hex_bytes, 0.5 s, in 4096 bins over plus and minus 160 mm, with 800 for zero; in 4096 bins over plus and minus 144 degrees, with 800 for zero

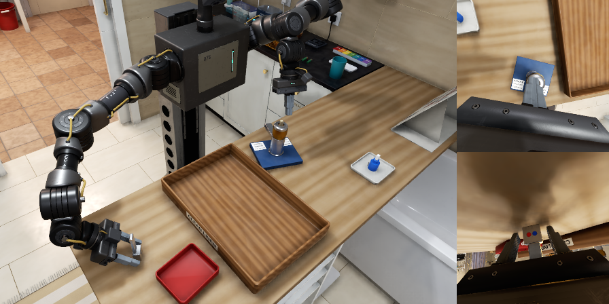R -226 857 504, 72 68 9, -12 0 99, 56. L 248 662 962, 10 95 -31, -96 0 -30, 0. Base. Camera 1728, 3 67 74, 100 -5 0

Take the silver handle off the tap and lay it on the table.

8007FF7FF800800800FFF800800800800800800FFF800800800
